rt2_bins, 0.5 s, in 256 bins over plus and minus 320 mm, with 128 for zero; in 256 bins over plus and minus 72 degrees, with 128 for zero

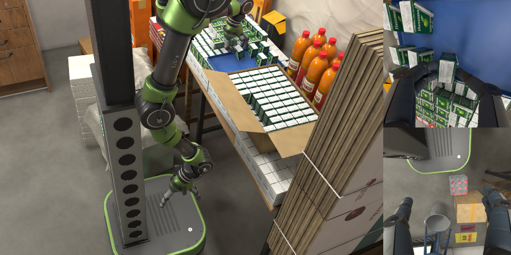R 57 -221 700, 0 0 -100, 100 0 0, 126, tips 0 -75 146, 12 74 147, -12 74 147. L 513 329 965, 38 3 -93, -92 -5 -38, 29, tips 0 24 144, 12 -23 146, -12 -23 146. Base. Camera -231 -987 1976, 26 64 -72, 94 -33 5

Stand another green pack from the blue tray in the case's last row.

0 128 128 128 128 128 128 0 128 128 128 128 128 128 128 128 128 121 107 154 119 111 152 225 128 128 128 128 128 128 128 128 128 128 128 128
